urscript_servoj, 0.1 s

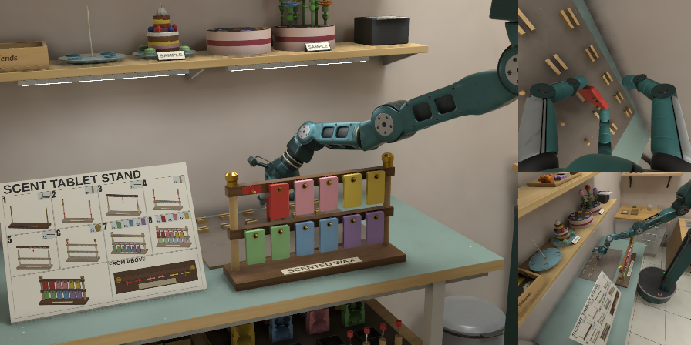R joints -32 59 23 29 -52 58, 683 382 89, 69 11 -71, 48 -80 35, 63, tips 0 -40 153, 34 20 153, -35 20 153. Torso joints 644. Base. Camera -1040 785 667, 94 -20 -28, -21 -98 -3
servoj([-0.5626, 1.0240, 0.4033, 0.5122, -0.9137, 1.0079])
rq_move(147)
set_thumb([0.000, -0.040, 0.153])
set_index([0.034, 0.020, 0.153])
set_middle([-0.035, 0.020, 0.153])
set_torso([0.644])
set_base([0.000, 0.000, 0.0000])

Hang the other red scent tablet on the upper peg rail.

servoj([-0.5623, 1.0275, 0.3830, 0.5191, -0.8965, 0.9940])
rq_move(164)
set_thumb([0.000, -0.035, 0.153])
set_index([0.029, 0.017, 0.153])
set_middle([-0.031, 0.017, 0.153])
set_base([0.000, 0.000, -0.0005])
